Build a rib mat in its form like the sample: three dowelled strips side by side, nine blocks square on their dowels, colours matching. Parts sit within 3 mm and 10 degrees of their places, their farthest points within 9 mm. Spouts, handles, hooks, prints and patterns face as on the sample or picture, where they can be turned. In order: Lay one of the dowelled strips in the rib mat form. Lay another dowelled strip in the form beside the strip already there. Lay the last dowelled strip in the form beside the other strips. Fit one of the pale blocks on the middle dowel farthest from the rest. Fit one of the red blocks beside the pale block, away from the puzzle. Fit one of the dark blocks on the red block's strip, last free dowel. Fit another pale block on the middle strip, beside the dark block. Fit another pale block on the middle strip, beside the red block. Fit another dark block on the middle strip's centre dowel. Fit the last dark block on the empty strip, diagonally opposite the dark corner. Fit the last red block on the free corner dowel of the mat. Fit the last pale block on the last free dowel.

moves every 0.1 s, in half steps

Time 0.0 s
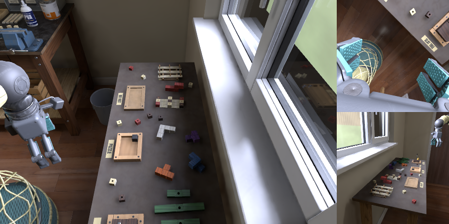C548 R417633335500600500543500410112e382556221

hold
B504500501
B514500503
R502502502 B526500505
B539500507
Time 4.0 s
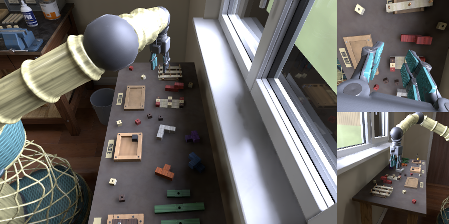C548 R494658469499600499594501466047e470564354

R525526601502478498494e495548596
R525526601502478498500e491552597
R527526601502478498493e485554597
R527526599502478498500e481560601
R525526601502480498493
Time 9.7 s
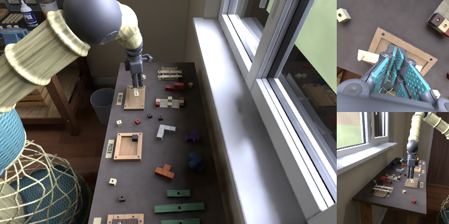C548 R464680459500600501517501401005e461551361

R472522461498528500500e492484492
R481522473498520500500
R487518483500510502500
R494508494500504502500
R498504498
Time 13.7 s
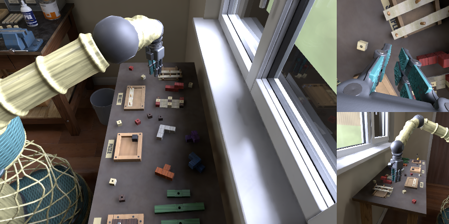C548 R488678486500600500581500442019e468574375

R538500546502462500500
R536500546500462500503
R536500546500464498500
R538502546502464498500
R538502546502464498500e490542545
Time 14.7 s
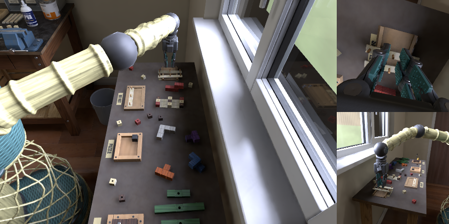C548 R506680507500600499600500499022e463596398

R506502508502494498500
R500500502
hold
hold
R500508500
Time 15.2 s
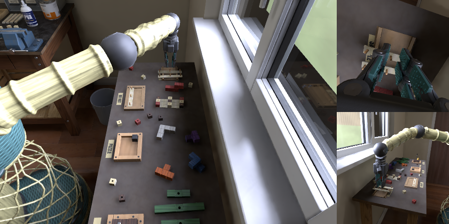C548 R507681508500600500600500500022e462596399

R500518500
R498528500
R498530500
R498526500
R500520502
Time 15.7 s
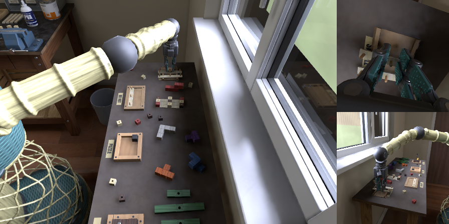C548 R507688508500600500600500500022e462599400

R500510500
hold
R500498500
R500500500500500500478
hold
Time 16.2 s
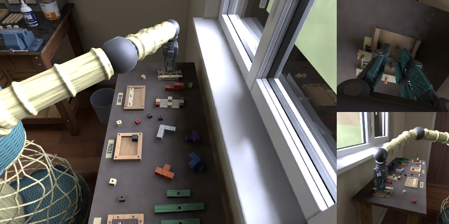C548 R507689508500600500600500500017e462600400

R500500500
hold
hold
hold
R500484500e504500494
R498468498500502500500e504488492
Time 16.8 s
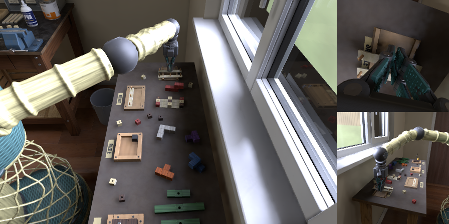C548 R507687508500600500600500500005e463600399

R491452488500510500500
R481444477500518500500
R476454467500524502500
R472474461500528502500
R472490461498532502500e514466455
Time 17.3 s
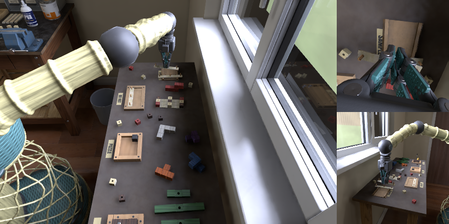C548 R501676500501600501598500480005e465588390

R470494462498532502500
R470496460500532502500
R470496460500532500500
R470496458498534500500
R466498456498536502500e504466462
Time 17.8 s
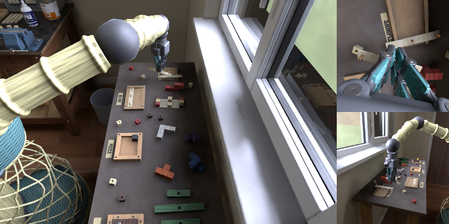C548 R493676489501600500587499450005e467577380

R466500454500538502500e506468458
R465498452500538502500e502464460
R463500452498538502500e500466462
R464500454498536502500
R466500454498536500500
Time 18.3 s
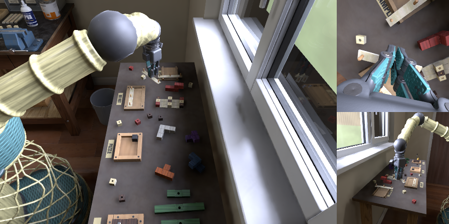C548 R483676476500600500564500423005e467568369

R465498452500538500500
R464498454500538500500e492464468
R464500454500538502500
R466502454498538502500
R465504452498538502500
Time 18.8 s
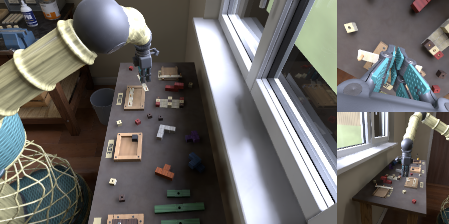C548 R474676463500600500533500405005e465557361

R464510454498538500500e489470479
R466516456500536500500
R472528459500532502500
R476534467500526502500
R485534479498516500500
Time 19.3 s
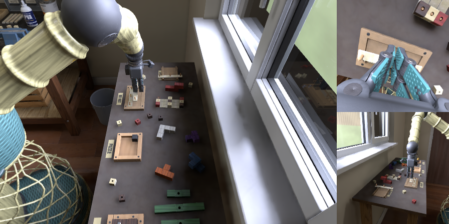C548 R466683453500600500504500400005e462551358

R491526490498508500500
R496514498500504500500
hold
hold
hold
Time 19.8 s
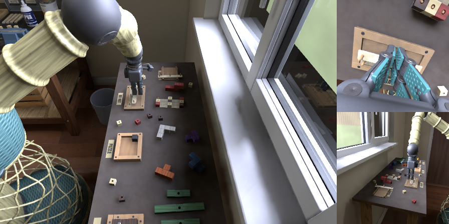C548 R465685452500600500501500400005e462551359

R500510500
R500520500e508514504
R500520500
R500514500
R498508500
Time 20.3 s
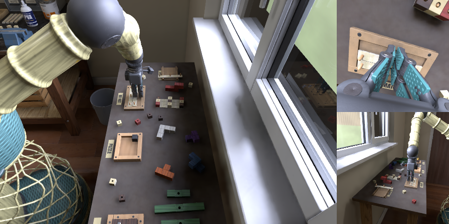C548 R465689452500600500501500400005e463553360

R496504500
R498502500
R498502500
hold
R498500500
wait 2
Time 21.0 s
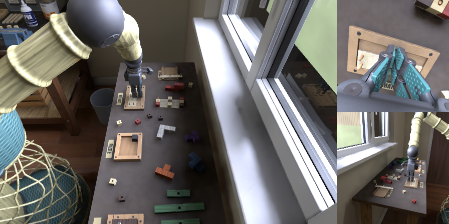C548 R465690452500600500501500400005e463553361

R498500500500500500510
hold
hold
hold
R500492500
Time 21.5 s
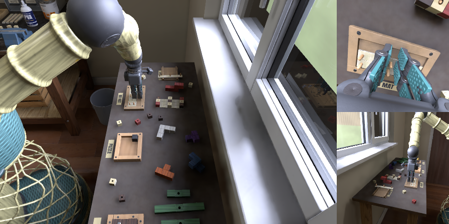C548 R464690452500600500501500400016e463553361

R500478500
R506464506500494500500
R515454517500484500500e503498484
R521460525500474500500e509510487
R526476529500470500500e512518497
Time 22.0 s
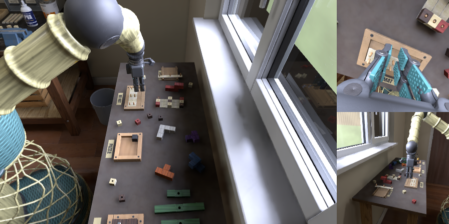C548 R468681456500600500515500401016e463552358

R528488531500470500500e512524505
R530492532500468500500e513526509
R528492533500468500500e513528511
R528496531500470500500e511526511
R530496532500468498503e511528513
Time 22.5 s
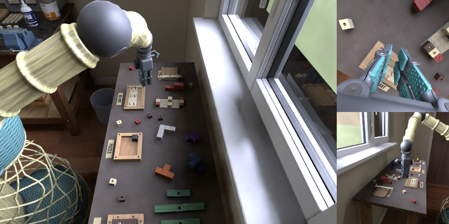C548 R476679464500600500543500410016e466559360

R532498534500464498500
R534498538502462500500
R534502538502464500500
R534500538500464498500
R532500536500462498500e507534524
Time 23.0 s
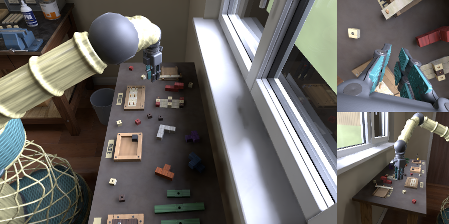C548 R485678474500600500572500430019e468568366

R534500536502462500500e509538522
R536500536502462500500e505536524
R534500538500462498500e501534528
R532498540500462498500e502536530
R532500536500464498503
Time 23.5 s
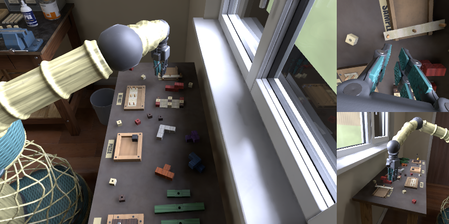C548 R495678484500600500592500460019e470578374

R534502536502464500500
R534502536502462500500
R534502538502462498500
R532504536500464498500
R528506533500468498500
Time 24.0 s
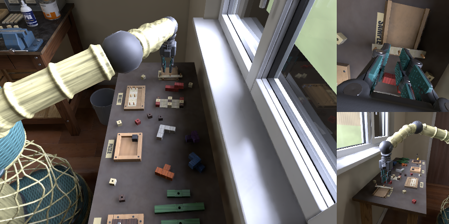C548 R504679494499600499600501493022e469587383

R521508523500476498500
R515506515502484498500e501524514
R508504508502492500500e502518506
R504502504
hold
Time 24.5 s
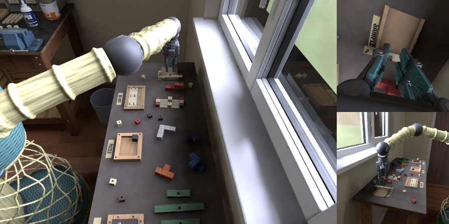C548 R507681497499600500600501504022e468592387

hold
hold
R500510498
R498518500500498500500
R498526500
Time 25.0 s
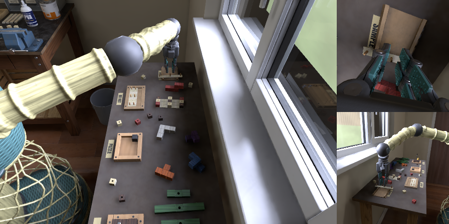C548 R507683497500600500600500504022e468593387

R500528500
R500528500
R500522500
hold
R500502500
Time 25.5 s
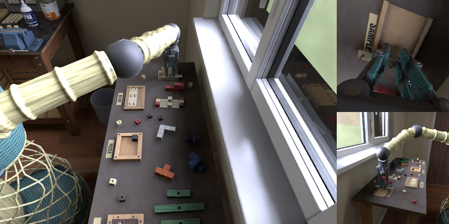C548 R507689497500600500600500504022e468596388

R498498500500500498478
hold
R500498502500500500500
R500500500
hold
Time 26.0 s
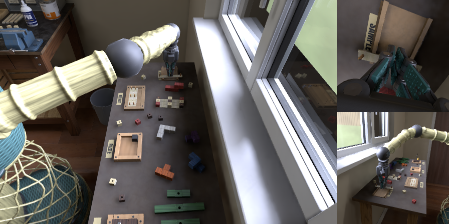C548 R507689497500600500600500504005e468596388

hold
hold
R500484500
R498468500500502500500e500484494
R491450490500510500500e503470482
R483448479500520500500e507460472
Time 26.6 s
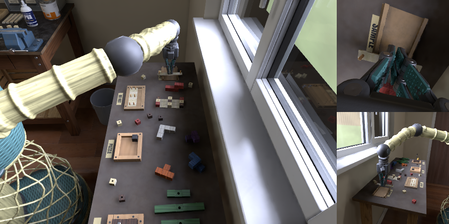C548 R506683496500600500600500501005e468592387

R478458471500526500500
R474476469498530502500
R472490469498532502500
R474494469500532502500
R474492469500532500500
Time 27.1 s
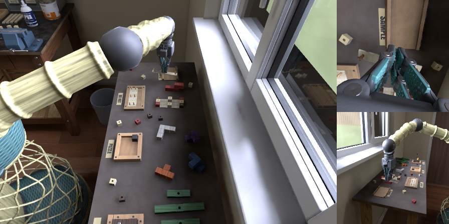C548 R499676488500600500596500474005e469581378

R474494467500532500500e504476470
R472496467500534502500
R470500464498538502500
R470498462498538502500
R466498464500538500500
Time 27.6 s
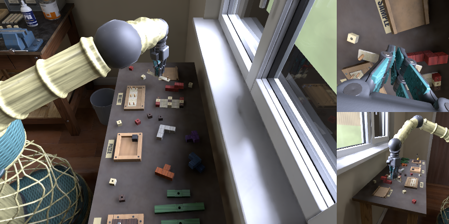C548 R492675479500600500582500443005e469573369

R468500462500538500500e498470470
R470500462500538502500e498474470
R472500461500538502500e495470474
R468500464498538500500e493470478
R468498464498538500500
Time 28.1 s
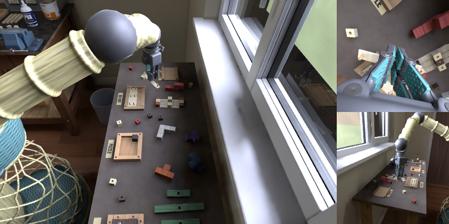C548 R483676469501600500557500418005e468564362

R468502462500538502500
R470502462500538502500
R470506462498538502500
R468510464498538500500e489474487
R470516466500538500500
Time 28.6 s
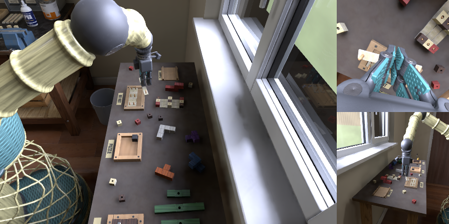C548 R475677458500600500524500403005e465555357

R474524467500534500500
R477532473500528502500
R485532483500518500500
R491526490500510500500e502506506
R496514496e504508502
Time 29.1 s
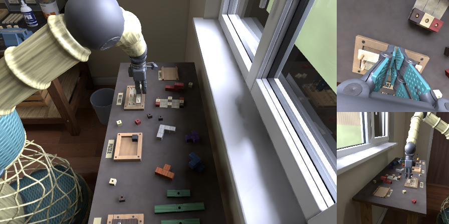C548 R470684452500600500502500400005e463553357

hold
hold
hold
hold
hold
R502498502
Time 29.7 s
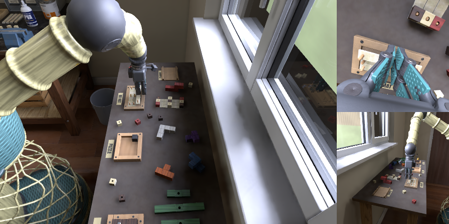C548 R470685452500600500502500400005e464553357

hold
hold
hold
R498510500
R498518500
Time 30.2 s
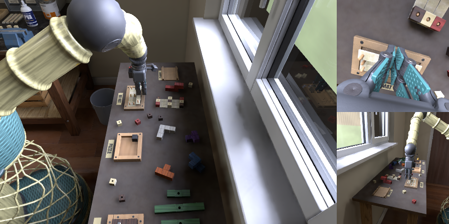C548 R470686452500600500502500400005e464554357

R500520500
R500514502
R500510500
R500506500
hold
R500504500498500500500
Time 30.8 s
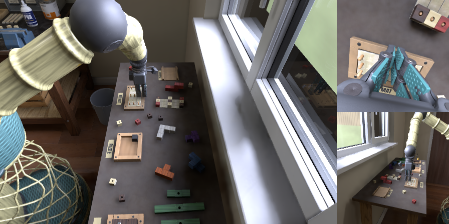C548 R470689452500600501502501400005e464555359

hold
hold
hold
hold
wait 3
R500500500500500500510
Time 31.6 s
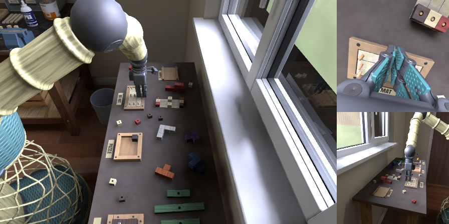C548 R470690452500600500502500400005e464555360

hold
hold
hold
R498498500
R500488500
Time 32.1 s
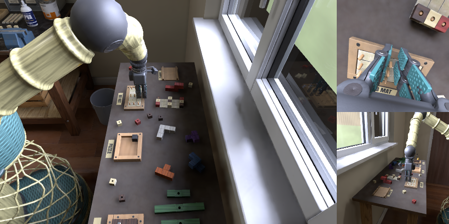C548 R470690452500600500502500400016e464555359

R500472500
R493458480500496500503
R480450457500490500505e491464444
R473460437500486500500e494468430
R468478430500484500503e494474432
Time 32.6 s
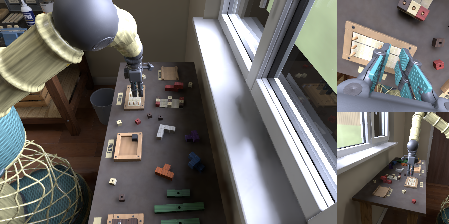C548 R466679442500600500510500400024e462548349

R466492426500482500500e495478434
R466496426498482500504e497482436
R464498418498480500500e496486432
R459506408498478500503e494488426
R461514412500480500500
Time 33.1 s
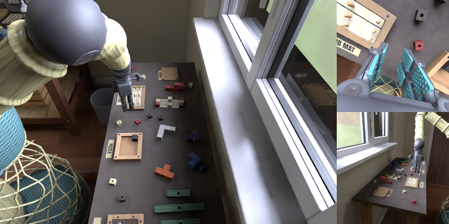C548 R456680420501600500528500404032e460543330

R466520426500484502500
R477522451498488502500
R489522473498492500500
R495514488
hold
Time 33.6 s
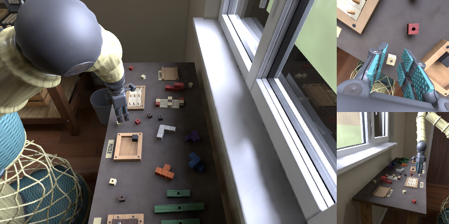C548 R451684410500600501535500407032e460543323

hold
hold
R500508500500498500500e508510502
R500518500500496500500e512516503
R500526500500496500500
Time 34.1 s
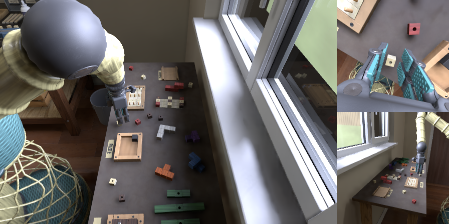C548 R451687410500600500537500407032e461545323

R498530502500496500500
R498526502
R498520500
R500510500
hold
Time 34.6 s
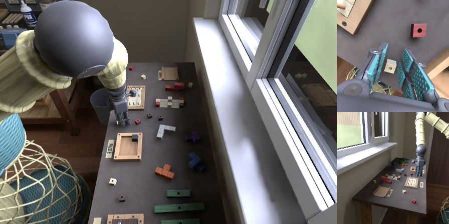C548 R451692410500600500538500408032e463547327

hold
R500500500500500500469
hold
hold
hold
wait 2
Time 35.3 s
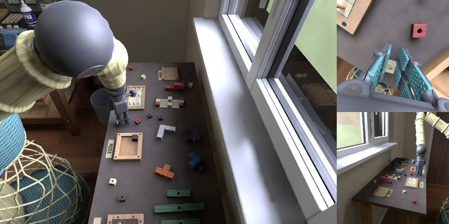C548 R451692410500600500538500408019e463548327

R500486502
R500470504e493492484
R503452520500504500500e489484489
R506444538500510500500e486478505
R511452557498514500500e489484529
